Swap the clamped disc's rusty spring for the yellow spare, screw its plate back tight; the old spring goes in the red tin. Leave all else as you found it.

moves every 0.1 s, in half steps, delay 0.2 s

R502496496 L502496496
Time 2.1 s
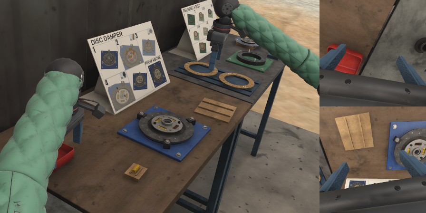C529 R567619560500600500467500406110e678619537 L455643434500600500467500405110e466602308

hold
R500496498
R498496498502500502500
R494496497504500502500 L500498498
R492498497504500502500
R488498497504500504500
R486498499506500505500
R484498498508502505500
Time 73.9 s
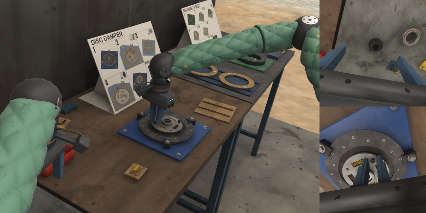C529 R516666520500600500441500581017e636571535 L453636389500600500467500405110e468600265

R502496498500608502500
R502494496500606502500e477478490
R502496496500606500500
R502496498500610500500
R500496498500612500500e467468485
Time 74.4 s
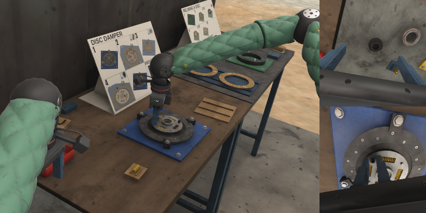C529 R516666520500600500535500594017e634565532 L453636389500600500467500405110e468600265

R502496498500610500500
R502496498500606500500e467470483
R502494498500610500500
R502496496500608500500e462466480
R502494496502608500500
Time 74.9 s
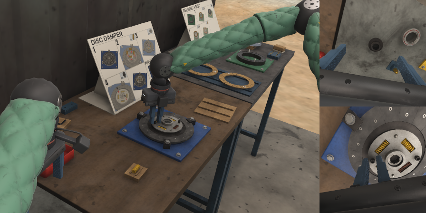C529 R516666520500600500598500519017e631555528 L453636389500600500467500405110e468600265

R502496498500608500500
R500496498500610500500e454462472
R500496498500600500500
R502496498500564500500
R502496498500526500500
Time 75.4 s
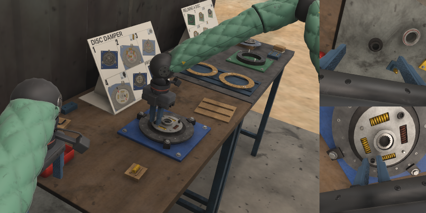C529 R515666520500600500571500430017e624543520 L453636389500600500467500405110e468600265

hold
R502496498
R502496498500498500483
hold
hold
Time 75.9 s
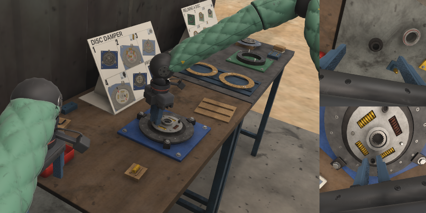C529 R516666520500600500563500422017e624542519 L453636389500600500467500405110e468600265

hold
R502496496502494500500
R502494496502458500500
R502494496500418500500
R502492496498396500500e513560537
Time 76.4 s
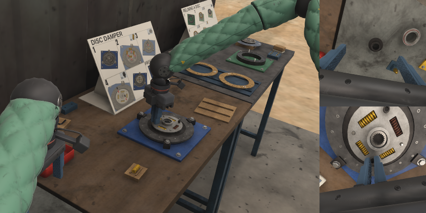C529 R516666520500600501572501430008e624543520 L453636389500600500467500405110e468600265

R502492496500392500500e509560535
R502492496500394500500
R502492496500396500500
R502492496500394500500
R502492496500394500500
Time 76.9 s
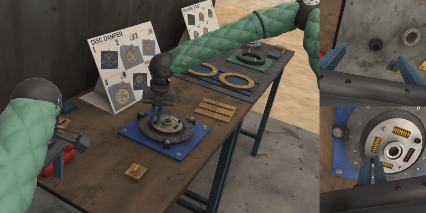C529 R515666520500600501598500520008e631555528 L453635389500600500467500405110e468600265

R502492496500392500500e494538518
R502492496500396500500e494538518
R502492496500396498500e491536515
R504492496500392498500e489530511
R504492496500396500500e489524509
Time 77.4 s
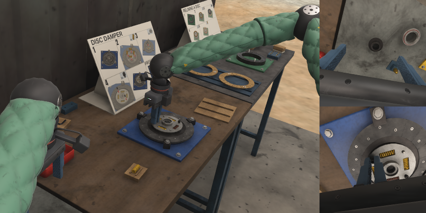C529 R515666520500600501539499592008e634565532 L453636389500600500467500405110e468600265

R504492496500396500500e487520507
R504492498500394498500e485520507
R504492498500394498500e485520507
R504492498500394498500e485518507
R504492498500396498500e484514504
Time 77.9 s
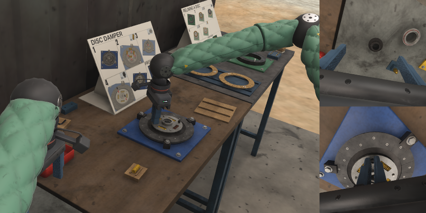C529 R515665520500600500445500584008e637571535 L453636389500600500467500405110e468600265

R504492498500396498500e482510502
R504492498500392500500e484512502
R502492498502394500500e482510502
R502492498502394498500e480508502
R502492498502394498500e480508502
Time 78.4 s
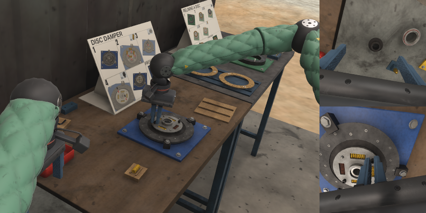C529 R516665520499600500400499502008e638576537 L453636389500600500467500405110e468600265

R502496498500404500500e484510502
R502496498500438500500
R502498498500476500500
hold
hold
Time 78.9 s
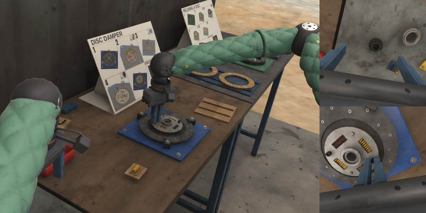C529 R516665520500600500420500440008e638578537 L453636389500600500467500405110e468600265

R502498498
R502500498500500500510
hold
hold
hold
R502494496
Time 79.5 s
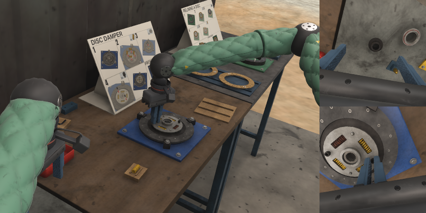C529 R516665520500600500420500439018e638579537 L453636389500600500467500405110e468600265

R502484496
R502476498500504500537
R508474499500528500500
R518478502500554500500
R530486505500574500500e512504501
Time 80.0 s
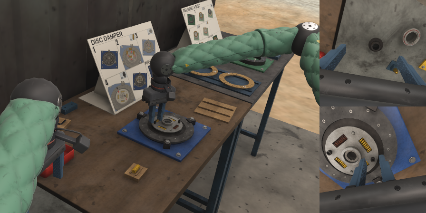C529 R516663520500600500418500443049e639577537 L453636389500600500467500405110e468600265

R538490506500590500500e520514504
R537494508500594500500
R535498507500592500500
R526500502500582500500
R518502500500568500500
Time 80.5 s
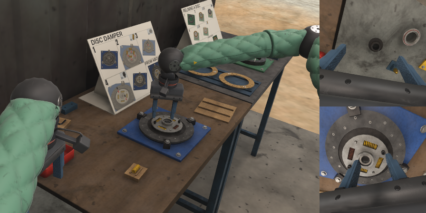C529 R523661522500600500400500505055e647580538 L453635389500600500467500405110e468600265

R510500499502542500500
hold
R502496498500502500500
hold
R502498498
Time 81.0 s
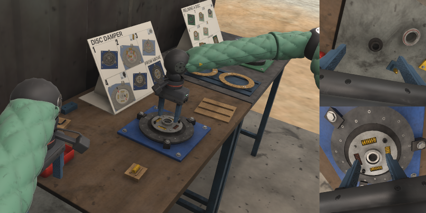C529 R527662523500600501415499552055e651581538 L453636389500600500467500405110e468600265

R502504498
R502514498e480502502
R502518498
R502516498
R502510498
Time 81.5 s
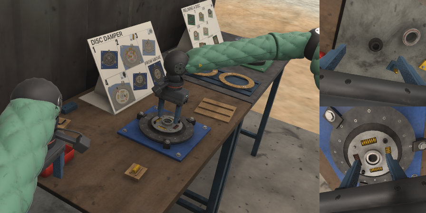C529 R527664523500600500415500552055e650583538 L453636389500600500467500405110e468600265

hold
hold
R502494498500500500460
R502494498500500500460
R502496498500500500460
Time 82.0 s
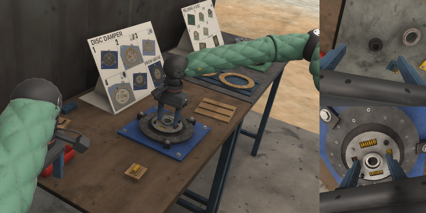C529 R527666523500600500415500552055e650583538 L453636389500600500467500405110e468600265

hold
hold
hold
R502496498500500500460
R502496498500500500490
R502494498500500500490
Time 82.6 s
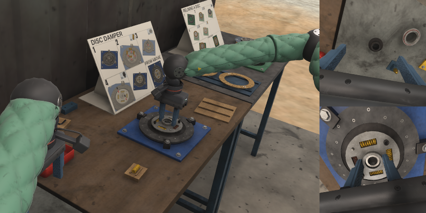C529 R527666523500600500415500552042e650583538 L453636389500600500467500405110e468600265

R502488498500500500490
R502480496
R502482496
hold
R502494498
hold
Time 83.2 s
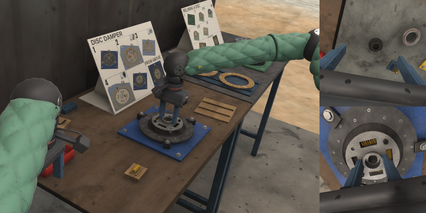C529 R527664523500600500414500552042e651582538 L453636389500600500467500405110e468600265

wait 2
R502482496
R504470498
R515460509500506500500
R532460527500514500500
R556472547500520500500
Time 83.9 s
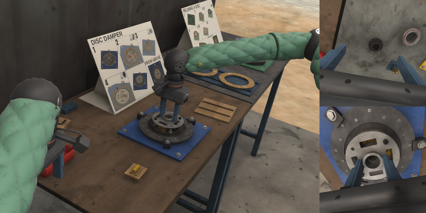C529 R528660524500600500415500553042e653583538 L453636389500600500467500405110e468600265

R574484563500524500500e564582506
R584492572500526498500
R584494572502526498500
R584496570502524498500
R584496570500524498500
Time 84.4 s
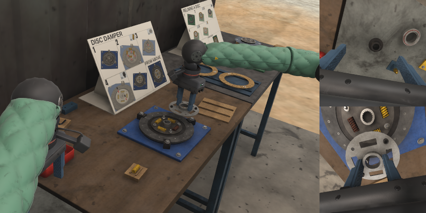C529 R546656541500600500429500570042e673609538 L453635389500600500467500405110e468600265

R584496572500524498500e538616481
R585496574502526498500e530598479
R586498572502526498500e526578478
R584498572502524498500e522558480
R578512568500524498500e524554478
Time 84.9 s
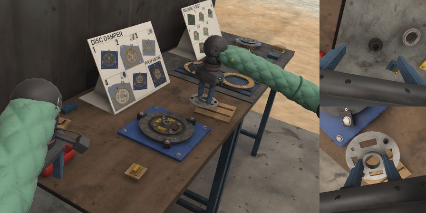C529 R568656560500600500446500584042e684644532 L453636389500600500467500405110e468600265

R567530557500524500500e522540480
R543542536502522500500e523516486
R523540516502518498500e523490494
R508522503502512498500e508480503
Re502484504
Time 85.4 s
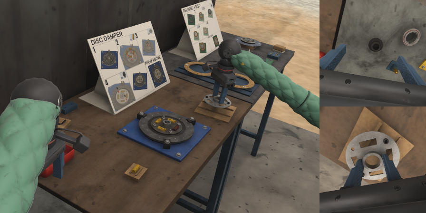C529 R582665573500600500465500593042e691654527 L453636389500600500467500405110e468600265

hold
hold
R500506498
R500518498e506484503
R502520498e510476503
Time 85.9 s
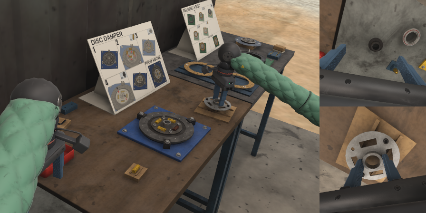C529 R582666573500600500467500594042e692654527 L453636389500600500467500405110e468600265

R502512496e506476505
R500502496e499482506
Re495488506
hold
R502496498
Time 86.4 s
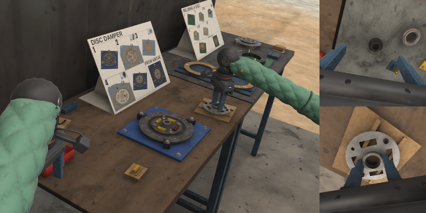C529 R582671573500600500467500594042e694651526 L453636389500600500467500405110e468600265

R502498498500498500513
hold
hold
hold
R502494496
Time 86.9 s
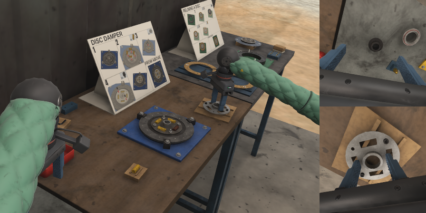C529 R582671573500600500466500594055e694652526 L453636389500600500467500405110e468600265

R502484496e497478508
R500470496e497464512
R495454491500494500500e495452516
R488444483500486500500e484452519
R466450457500480500500e474452522
R446462435500476500465e472446523
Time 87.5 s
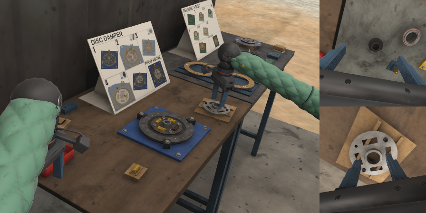C529 R581665572500600500463500593055e694647528 L453636389500600500467500405110e468600265

R435478422500476500500
R432490415500476500500
R434496415500476502500
R432496413500474502500
R432498415498474500500
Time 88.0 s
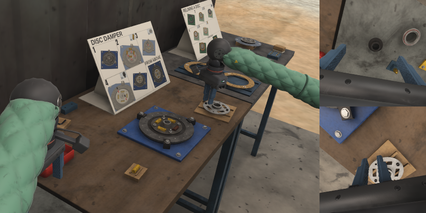C529 R566658554501600501444500583020e688635533 L453636389500600500467500405110e468600265

R432496415498476500500
R430496415500476502500
R430498415500474502500
R433502417498474502500e416404512
R439508424498476500500
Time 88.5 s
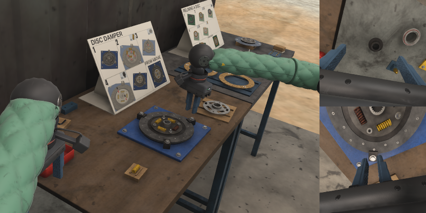C529 R545659530500600501425500566020e671609539 L453636389500600500467500405110e468600265

R455522444500478502500
R475528468500482502500
R493520485498490502500
hold
R500498498
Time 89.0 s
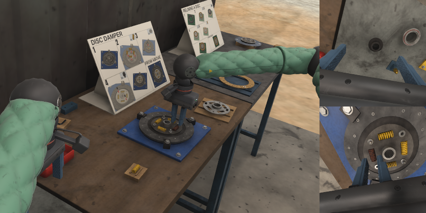C529 R535664518501600500414500552020e659597540 L453636389500600500467500405110e468600265

R500496498
hold
hold
R502506498502500500500
R504514498
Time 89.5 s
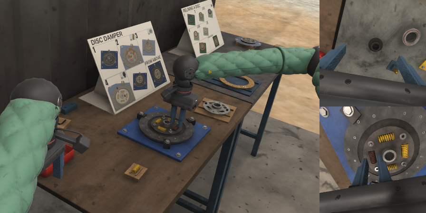C529 R535664518500600500414500551020e659597540 L453636389500600500467500405110e468600265

R504518498
R502518498
R500510498
hold
hold
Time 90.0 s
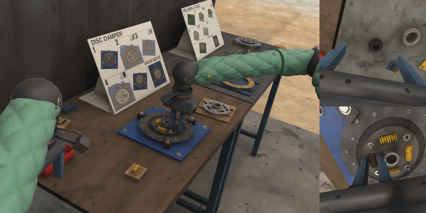C529 R535669518500600500414500551020e659598540 L453636389500600500467500405110e468600265

R502496496500500500480
hold
hold
hold
hold
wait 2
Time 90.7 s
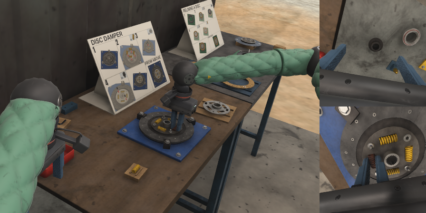C529 R535669518500600500414500551013e659598540 L453636389500600500467500405110e468600265

hold
R502486498
R500474498
R495458493500498500500
R483446488500494500500
R454448474500492500500
R428460459500490500500e400422493
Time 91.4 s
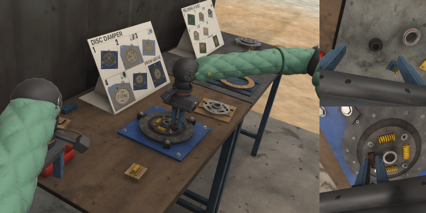C529 R534665518500600500414500551013e659597540 L453636389500600500467500405110e468600265

R408478451500490502500e387426489
R404492451500490504500e385438485
R402496449497490508500e385448481
R402496449497490512500e391460480
R404496449497490514500e397474480
